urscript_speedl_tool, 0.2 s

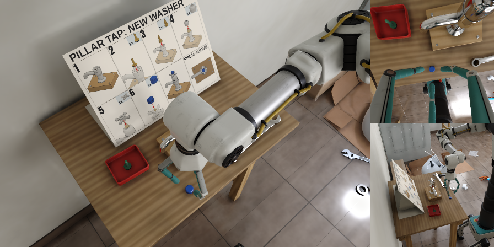R 9 728 284, 0 100 0, 100 0 -3, 52, tips 0 -32 199, 28 16 199, -28 16 200. Base. Camera 1633, 0 85 53, 100 0 0

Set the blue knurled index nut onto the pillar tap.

speedl(in_tool([-0.002, 0.000, 0.036, 0.01, 0.01, -0.01]), a=5)
rq_move(179)
set_thumb([0.000, 0.000, 0.000])
set_index([0.000, 0.000, 0.000])
set_middle([0.000, 0.000, 0.000])
set_base([0.000, 0.000, 0.00])
